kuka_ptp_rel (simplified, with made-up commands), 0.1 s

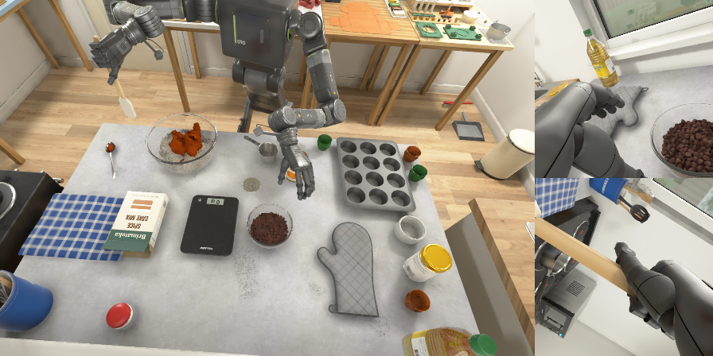R joints 94 55 -78 118 22 -96 -8, 529 -347 376, 39 -89 -23, 90 42 -10, 0, tips 65 98 76, 23 44 58, 5 45 53, -13 42 47, -28 38 45. L joints 38 33 -28 100 -9 -87 79, 598 354 154, 48 12 -87, -51 -77 -39, 94, tips 15 8 124, 21 -101 125, 4 -102 126, -12 -102 122, -28 -101 104. Torso joints 382. Base. Camera 1067 416 865, -55 -17 -82, -35 94 4

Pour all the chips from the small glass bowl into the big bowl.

L: PTP_REL {A1 4.72, A2 -4.21, A3 -2.99, A4 -7.23, A5 -0.61, A6 -1.26, A7 -3.87}
L: GRIP(93.9)
